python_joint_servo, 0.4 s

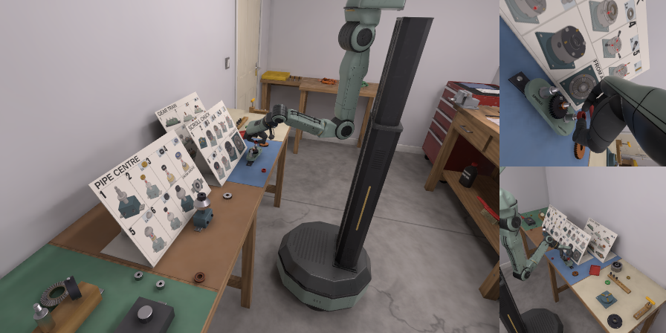R joints -32 -9 119 -41 -85 15, 479 70 74, 6 -49 -87, 100 2 5, 8, tips 22 36 129, 24 73 131, 8 53 78, -13 51 69. Torso joints 748. Base. Camera 95 1312 654, 28 -83 -49, -94 -33 3
arm.servo_j([-0.554, -0.149, 2.080, -0.724, -1.477, 0.264])
arm.gripper.move(0.008)
arm.move_thumb(0.022, 0.036, 0.129)
arm.move_index(0.024, 0.073, 0.131)
arm.move_middle(0.008, 0.053, 0.078)
arm.move_ring(-0.013, 0.051, 0.069)
torso.move(0.748)
base.move(0.000, 0.000, 0.000)

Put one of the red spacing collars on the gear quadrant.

arm.servo_j([-0.552, -0.152, 2.060, -0.724, -1.457, 0.279])
arm.gripper.move(0.000)
arm.move_thumb(0.022, 0.039, 0.128)
arm.move_index(0.025, 0.069, 0.129)
